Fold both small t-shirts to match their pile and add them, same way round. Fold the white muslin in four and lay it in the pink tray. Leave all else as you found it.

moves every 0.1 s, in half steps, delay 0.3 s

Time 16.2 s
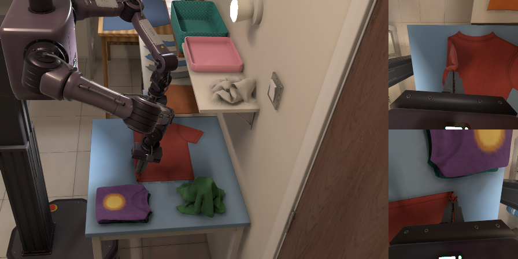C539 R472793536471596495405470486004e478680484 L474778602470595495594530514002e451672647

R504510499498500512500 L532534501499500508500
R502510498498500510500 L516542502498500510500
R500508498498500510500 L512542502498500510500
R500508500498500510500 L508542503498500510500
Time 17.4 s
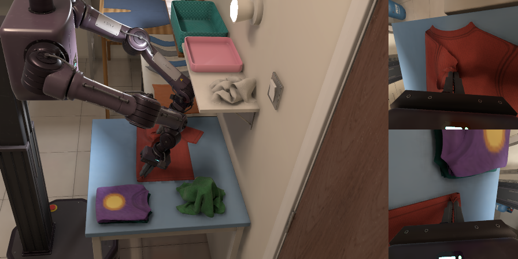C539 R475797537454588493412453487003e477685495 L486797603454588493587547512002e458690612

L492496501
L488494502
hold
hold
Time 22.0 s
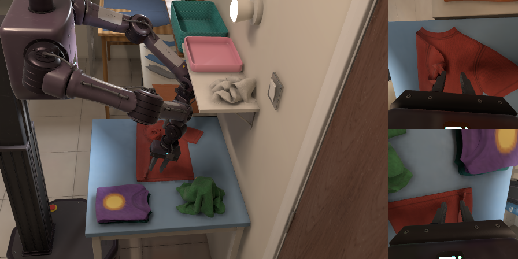C539 R488790538470595496406470486032e479678490 L496791605471595496594530514034e458680629

R483496503502500486493 L464492482502500474485
R481498503502500486500 L463496480504500474500
R481500503502500486496 L461498480503498478494
R479500507502498484500 L455500479500498486500
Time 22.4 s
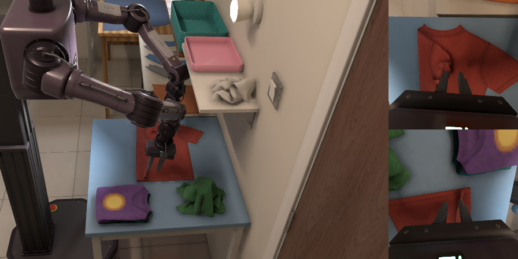C539 R485789539479598497403479486020e479677485 L490789603487599498598513514015e452677644

R476502508502500484495 L449502478499500496492
R476502512502500484500 L447506480
R476504512502500484496 L450510484
R476508510502500490500 L463520488
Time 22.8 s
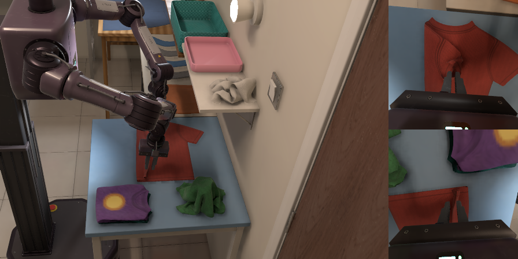C539 R481789540490600498402490485011e479677482 L481789598501600500599499515001e447677650

R477512506501500494495 L477528494
R481512503 L486530498
R488510502 L492526499
L496514499
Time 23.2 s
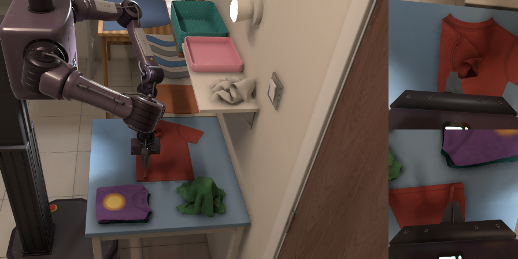C539 R476791543499600500401499485000e478679482 L472792595500600500599500515000e446681650

R496502499
hold
hold
hold
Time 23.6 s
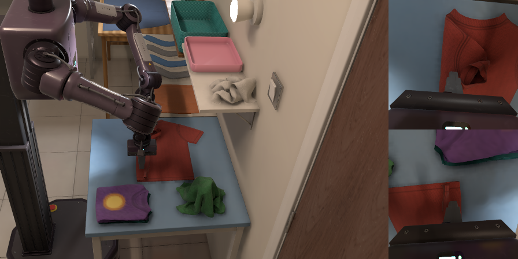C539 R474793543500600500401500485000e478680483 L471797595500600500599500515000e445683650

hold
L500500498
L504500499
L502500498
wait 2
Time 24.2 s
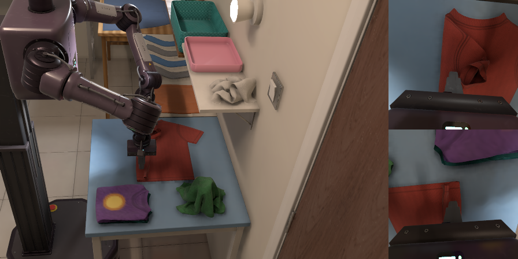C539 R474793543500600500401500485000e478680483 L471797595500600499599500515000e445683649

L504500501e509494491
L512500502e510496489
L522500501
L526502504
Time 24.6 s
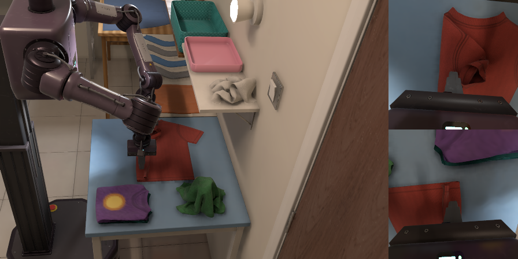C539 R474793543500600500401500485000e478680483 L471797595500600499599500515000e446682649

L530500505
R498498500 L530500505
L532500505
L535500508
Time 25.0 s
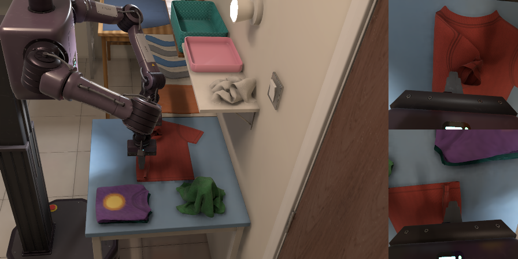C539 R474793543500600500401500485000e478680483 L477798596500600500599500515000e448682647

L537500508
L538500506
L536500506
L528498504500500498500
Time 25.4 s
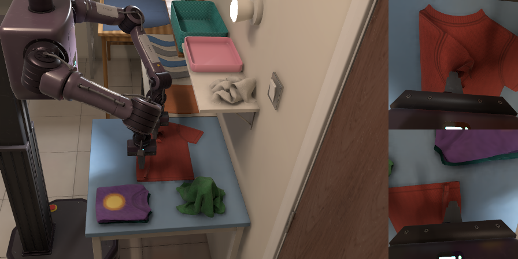C539 R474793543500600500401500485000e478680483 L485798597500600500599500515000e449683644

L516496504501500494500
L505490505501500492500
L498480510502500490500
L494472511502500488500e492478525
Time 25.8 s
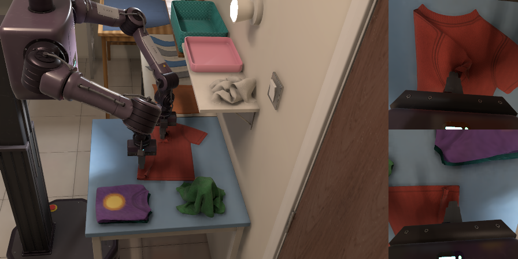C539 R474793543500600500401500485000e478680483 L492798598501600500599499515000e451683642

L492472511502500490500
L493478509501500492500
L495488503
hold
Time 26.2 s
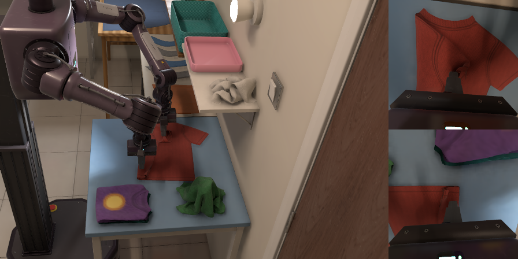C539 R474793543500600500401500485000e478680483 L492794600508600501599492515000e449679647

hold
L498498500
hold
hold
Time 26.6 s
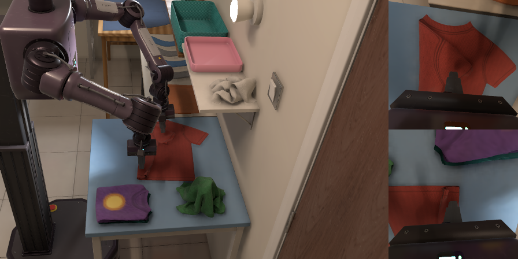C539 R474793543500600500401500485000e478680483 L491792601511599501598489515000e448678649

L496498499
L490500502
L481500507500500502500
L470500513499500506500
R498500500 L463500516499500506500
R498502500 L461500516499500506500
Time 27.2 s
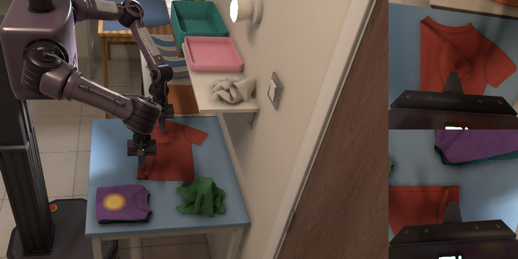C539 R474793543500600500401500485000e478680483 L489792602510599501598490515000e447678650

R498504500 L463502518501500508500
R498504498 L467502517499500508500
R498504498e501500506 L469504515499500506500
R498506498e501500506 L469506515499500506500
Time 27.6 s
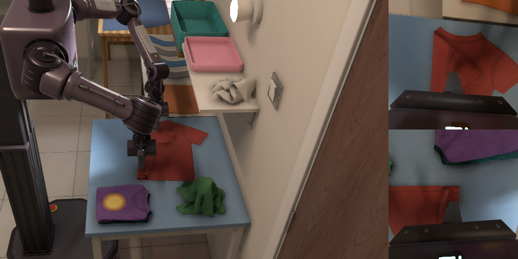C539 R473794544500600500401500485000e478681483 L481792606505600501599495515000e444677654

R500508500e501500506 L471512518
R498514498 L477520515
R498518498 L484528510
R498518498 L493526505
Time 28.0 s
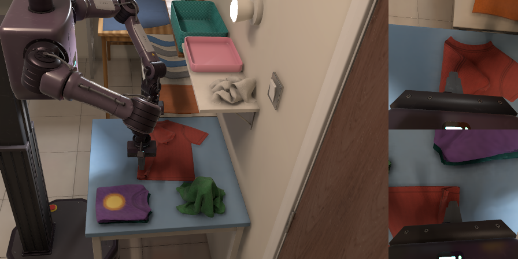C539 R474795543500600500401500485000e478681484 L475794610501600500599499515000e441678657

R498516498 L498518500
R498510500 L498508498
R498504500
hold
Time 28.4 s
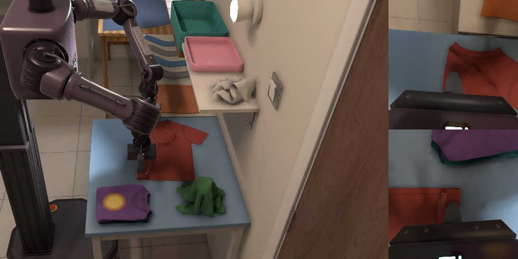C539 R474799543500600500401500485000e477683485 L473800612501600500599499515000e440680657

hold
R492502499 L490504498
R482502497 L480504497e502498498
R470502495 L466504495
R463502492 L457504493
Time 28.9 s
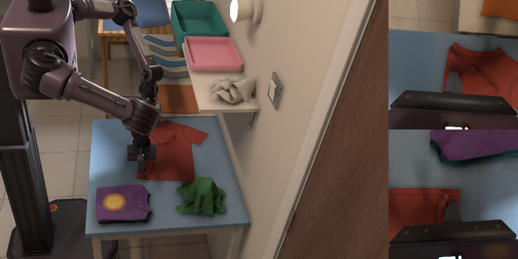C539 R473800543500600500401500485000e477683485 L473800611501600500599499515000e440680657

R459502492 L451504492
R459502492 L451504492
R459502492 L450504494
R459502492 L450504494
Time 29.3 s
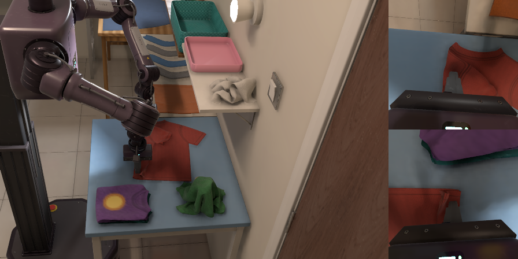C539 R468800543501600500401501485000e477685484 L467800610501600500599499515000e438680659

R459502492 L451504492
R457502491e498506502 L453504493
R457502491e500504502 L453504493
R459502494 L450504494
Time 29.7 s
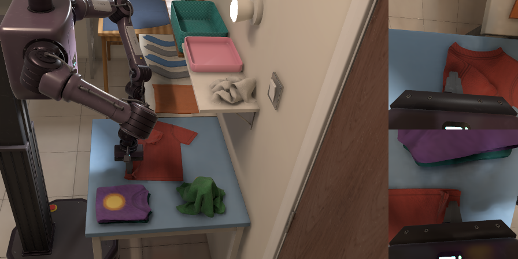C539 R459800541501600500401501485000e476686483 L457800609501600500599499515000e434680662

R459502494 L450504494
R457502491 L451504492e496504499
R459502492 L451504492e494506501
R459502492 L453506493e481514507
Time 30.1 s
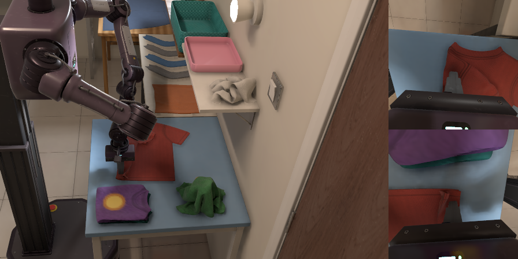C539 R451800540501600500401501485000e475688483 L448800608501600500599499515000e431681664

R459502492 L453506493e472520510
R460502494 L454504495e477516506
R468502495 L462504496
R477502494 L472506496
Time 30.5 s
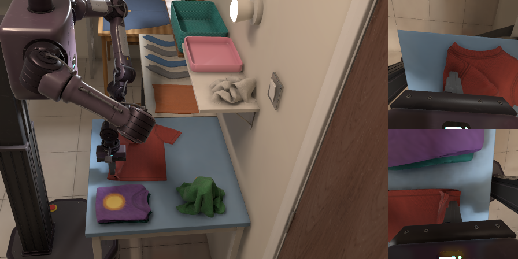C539 R443800539500600500401500485000e474690483 L439800606501600500599499515000e427683666

L482506497
hold
hold
hold
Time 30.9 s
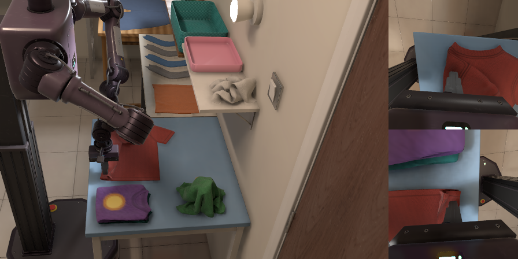C539 R437800538500600500401500485000e473692484 L433800605501600500599499515000e425684667

R501486496 L500490500
R507470495 L506474499500500502510
R516466499 L521466497500502500506
R523468497500500500510 L533464497503506496509
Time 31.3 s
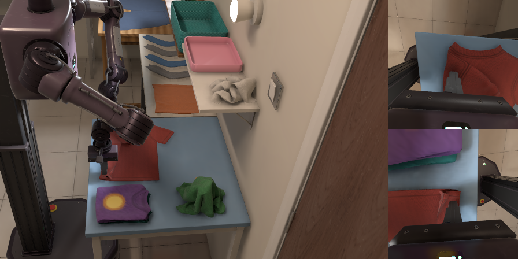C539 R437798538500600500401500485000e473692483 L432799605501600500599499515000e424684667

R533474497500500500508 L545470495503512494500
R545482499500500500511e510470489 L557478495503514492514
R553490500e509472491 L567484498503516492500
R557492501500500500516e507476491 L573488499503516492518
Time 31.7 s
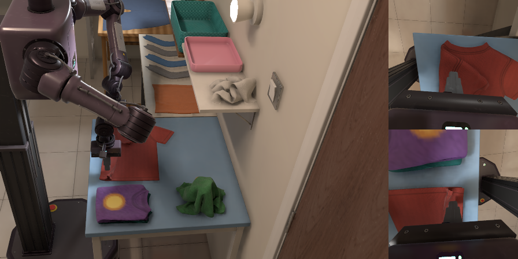C539 R443792538500600500401500485000e475687480 L439792605503600500599497510005e426680667

R559492501e505478491 L577490498501514492500
R561494501500500500504 L577490498501516492505
R559496501 L577494498504516490500
R557498501 L575496498503516492503e534490477
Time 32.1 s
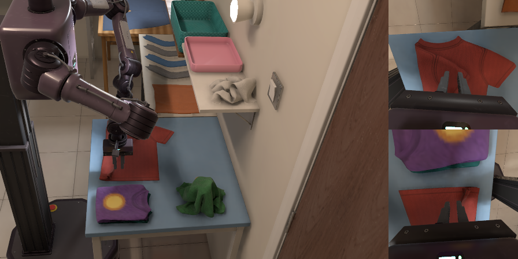C539 R455790538500600500401500485016e477681479 L456789605509600501600491498020e432678664

R555500500 L572500495502518498500
R557502501500500500505 L570502495502518502500
R557506501 L568506494501520504500
R553508500 L567512496501520504505
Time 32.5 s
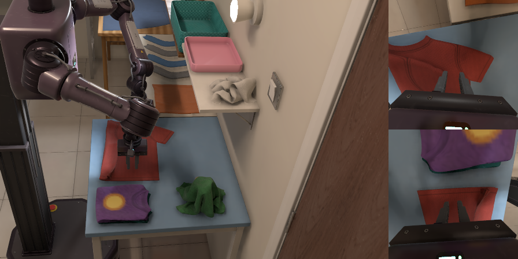C539 R468789539500600500401500485020e477678478 L473789604513599502598487485028e439676659

R551512500e504496515 L568514494501518504500
R550512502500500498503 L562514493501518504500
R540510502 L549512496501516504500
R526508500 L533510497500510502500
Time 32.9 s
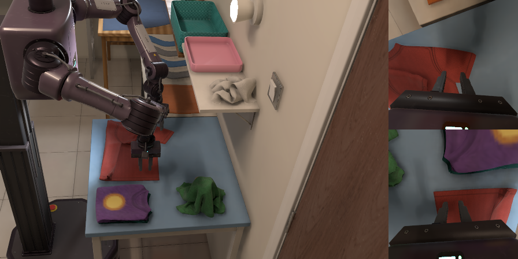C539 R481792539499600500401499485025e478677479 L488791603509600501595491471033e446677651

R510504500 L515504496500504500500
R500500500 L502500498
hold
hold
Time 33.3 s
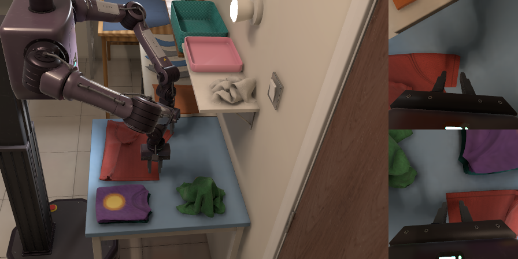C539 R487794539500600500401500485028e478678481 L496794603507600501593494463033e450678645

R502512498 L497514504501502508500
R505526497 L497526506500502516500
R502532498500500502500 L498530502500502514500
R500528498499500504500 L500528500503500509500
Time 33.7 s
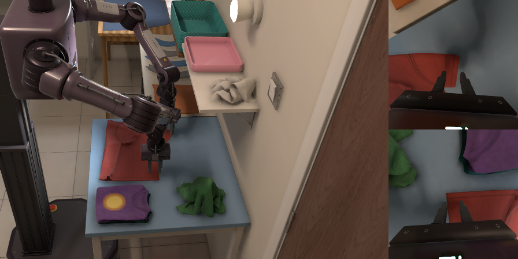C539 R488794539500600500401500485028e478679482 L496795603505600501593496462033e451679643

R496516497 L496516499501500504500
R496504499 L496502499
L498504502500500500500
hold
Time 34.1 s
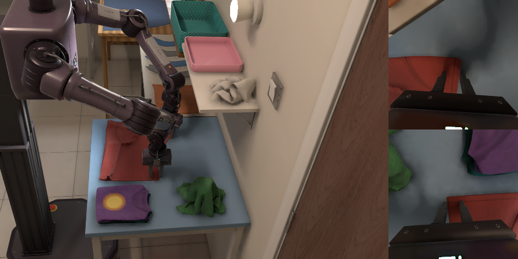C539 R488800539498600500401498485028e477682484 L496800603497600501592504462033e453683637

hold
R496502499500500500495 L496502501500500500494
R496502499500500500490 L495502503500500500490
R494502499500500500490 L493502503
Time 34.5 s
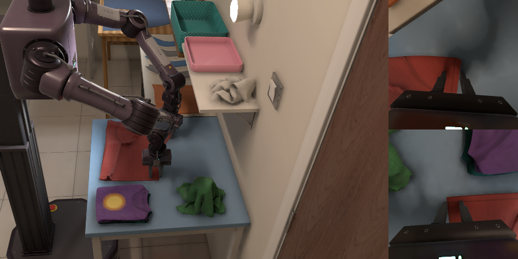C539 R488800539498600500401498485028e477682484 L496800603496600501592504462033e453683637

R492502499 L491502505500500498490
R490502498 L489502504
R492502497500500500492 L489502504
R492502497 L491502503
R494502497500500500495 L494504501500500500490
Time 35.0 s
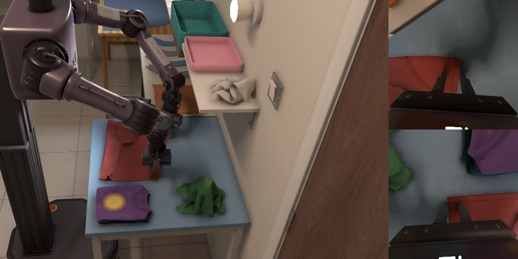C539 R487800539498600500401498485018e477682484 L496800604497600501592504462033e453683638

R490502496500500500495 L491504503500500500490
R490502496 L490504502500500500493
R490502498 L489504504500500500493
R492502499 L493504503
